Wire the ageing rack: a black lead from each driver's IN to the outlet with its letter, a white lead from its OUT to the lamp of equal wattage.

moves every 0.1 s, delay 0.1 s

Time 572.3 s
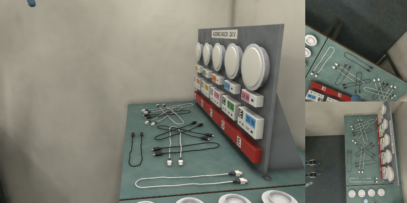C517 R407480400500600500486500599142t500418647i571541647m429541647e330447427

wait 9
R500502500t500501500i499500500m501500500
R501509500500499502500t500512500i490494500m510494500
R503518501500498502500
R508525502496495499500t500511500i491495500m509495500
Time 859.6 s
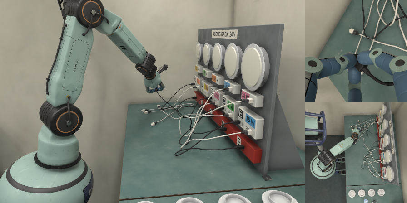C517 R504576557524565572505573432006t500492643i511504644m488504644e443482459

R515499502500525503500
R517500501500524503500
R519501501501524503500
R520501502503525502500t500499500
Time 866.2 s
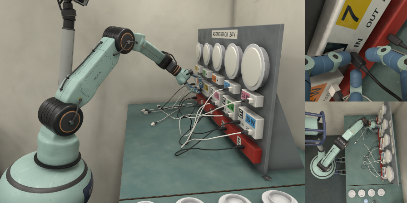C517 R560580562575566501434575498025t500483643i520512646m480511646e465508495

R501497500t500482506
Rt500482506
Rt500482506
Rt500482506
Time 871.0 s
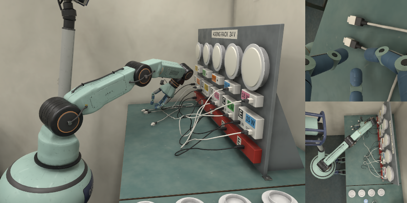C517 R499604570433574498574567502026t500479647i518511647m482510646e481546509

R487506502500492500500
R486506502500491500500
R486507501500492500500
R486507500500493500500
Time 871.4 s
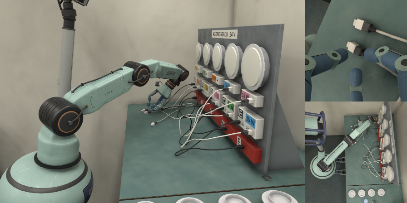C517 R494606570433574491573567510026t500479647i518511647m482510646e479546511

R487506499
R489506499
R493505499
R497505499
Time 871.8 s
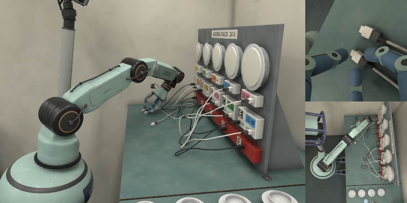C517 R489609570434574488573567513026t500479647i518511647m482510646e477542512

R499505500
R500504500
R500503500
hold
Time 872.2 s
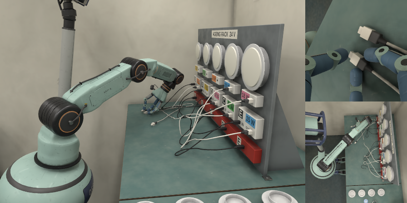C517 R488611570434574488573567513025t500479647i518510647m482510646e477541512

hold
Ri499501500
Rt500505498i494497498m505497498
Rt500511496i486493494m513493494
Rt500516493i480489489m520489489
Rt500511495i485492492m515492492
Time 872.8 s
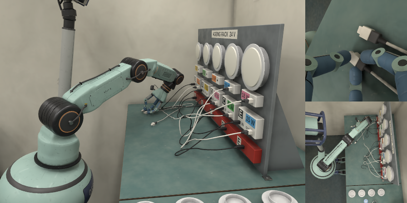C517 R488611570434574488573567513012t500486644i513506644m487506644e477541512

R500501500t500507497i486494492m515494492
R500502500t500504498i484495491m516495491
R500503500
R500503500
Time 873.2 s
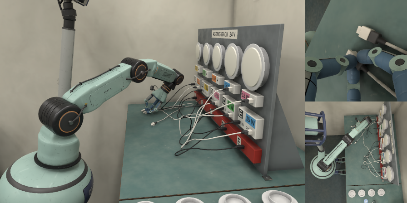C517 R488612570434574488573567513005t500493641i512503643m487503643e477542512

R500502500t500503498i483496491m517496491
R500502500
hold
R500502500
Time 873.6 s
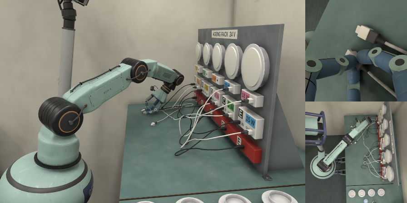C517 R488612570434574488573567513005t500493641i512503643m488503643e477542512

hold
hold
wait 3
R499498500
R499494500
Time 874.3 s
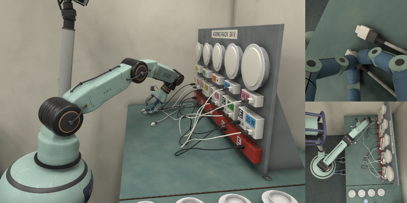C517 R488612570434574488573567513005t500493641i512503643m488503643e477542512

R500489500t500502499i483497490m518497490
R501487500i482497490
R503484501
R504483501
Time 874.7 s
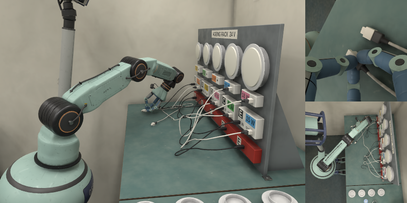C517 R488608570434574488573567513005t500493641i512503643m488503643e476540511

R504484500t500501500
R503487500
R502492500
hold
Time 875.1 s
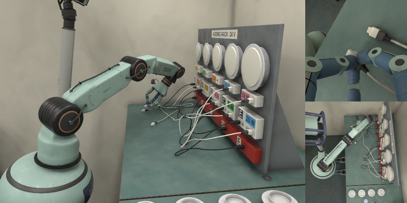C517 R490601570434574488573567513005t500493641i512503643m488503643e476540511

hold
R500500500m519497490
R499499500i482498490
R494493498
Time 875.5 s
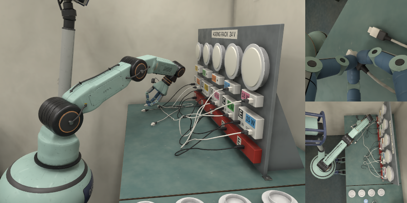C517 R490600570434574488573567513005t500493641i512503643m488503643e476540511

R489486496500500501500
R488482493501505503500m519498489
R490481491503511504500
R493482488505518504500
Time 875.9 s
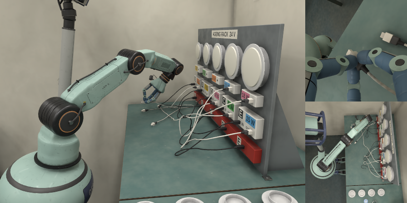C517 R486594568431572492571569510005t500494641i512503643m488503643e475532508

R497484487506523504500
R501488488505526504500i481497490
R504490489505528504500
R505491489504528503500
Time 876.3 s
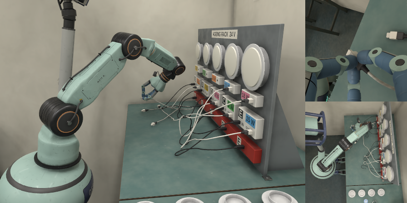C517 R485588564430567523567574491005t500494641i512503643m488503643e473514493

R506493488502528502500m520498489
R507494489502528502500
R508494490502528501500
R510495490501528501500t500500501i481498489
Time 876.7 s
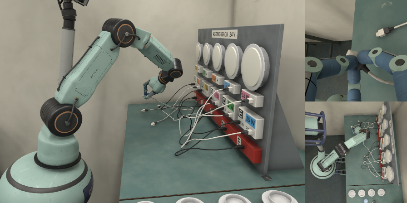C517 R489585560444563553555577467005t500494641i512503644m488504643e468501479

R510496490500528501500
R511496491499528500500i480498489
R512496491499528500500
R513496491499527500500
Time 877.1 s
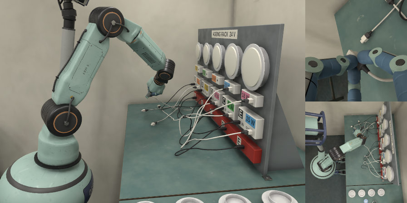C517 R494583556471563572535577447005t500494642i512504644m488504643e459491468

R515497490499528500500m520497489
R515497490498528500500
R516498490498529500500
R519498491498528500500
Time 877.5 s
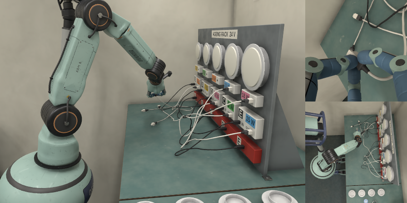C517 R502581552503564576509576436005t500494642i512504644m488504643e450485461

R520498491497528501500
R521498492497527502500
R521498492498526502500t500499500
R522498492498526502500
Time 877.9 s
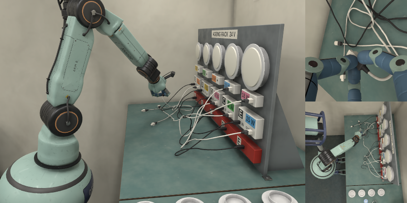C517 R512581549532568566480573435005t500494642i512504644m488504643e445483459

R522499493498526502500m520497488
R523499493499526502500
R525498493500526500500
R527498493501527499500
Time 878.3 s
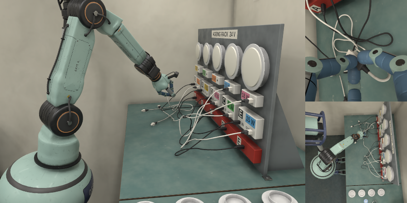C517 R523581545552570548453571447005t500493641i512504644m488504643e445483460

R529498494501528499500
R531499494501528500500
R531499495501528501500
R533500495501527501500
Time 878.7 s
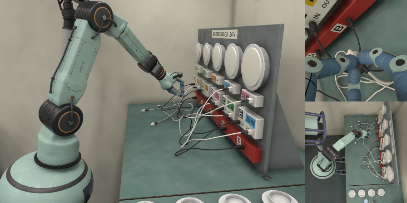C517 R538580541569570520434571476005t500493641i512504644m488504643e452488470

R533500496501524500500
R533500496502518499500
R532500497502511498500i479497488m521497488
R527500498501506497500
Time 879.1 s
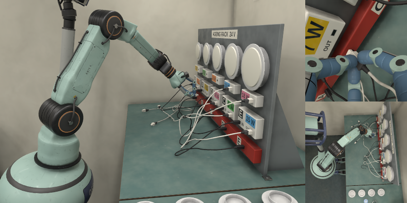C517 R551580540571570503430571495005t500493641i512504644m488504643e457493477

R518500500501503498500t500499501
R509499500
R503499500
R501500500500500499500
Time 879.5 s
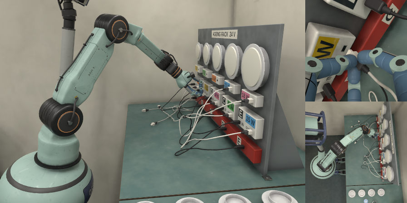C517 R558580540573569501431573499006t500493642i512504643m488503643e462497480

hold
hold
R501498500499499502500
R502497501499499503500
